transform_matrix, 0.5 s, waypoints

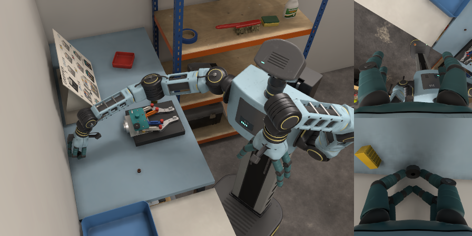R 603 -588 38, 39 -16 -91, 38 92 0, 22, tips 19 -19 130, 19 19 131, -19 5 126, -19 -7 126. L 412 167 532, 0 0 -100, 0 -100 0, 112, tips 19 66 131, 19 -66 131, -19 -66 131, -19 66 131. Base. Camera 996 350 1375, -49 -43 -76, -67 74 2
right matrix: -0.837 0.384 0.390 0.603 0.348 0.923 -0.163 -0.588 -0.423 0.000 -0.906 0.038; gripper: 0.022; thumb: 0.019 -0.019 0.130; index: 0.019 0.019 0.131; middle: -0.019 0.005 0.126; ring: -0.019 -0.007 0.126
left matrix: 1.000 0.001 -0.002 0.412 0.001 -1.000 0.000 0.167 -0.002 0.000 -1.000 0.532; gripper: 0.112; thumb: 0.019 0.066 0.131; index: 0.019 -0.066 0.131; middle: -0.019 -0.066 0.131; ring: -0.019 0.066 0.131
base: 0.000 0.000 0.000

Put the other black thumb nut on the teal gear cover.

right matrix: -0.839 -0.373 0.395 0.513 -0.341 0.928 0.153 -0.579 -0.423 -0.006 -0.906 0.079; gripper: 0.007; thumb: 0.019 -0.007 0.126; index: 0.019 -0.002 0.123; middle: -0.019 0.000 0.123; ring: -0.019 -0.001 0.124
left matrix: 1.000 0.001 -0.002 0.411 0.001 -1.000 -0.001 0.166 -0.002 0.001 -1.000 0.533
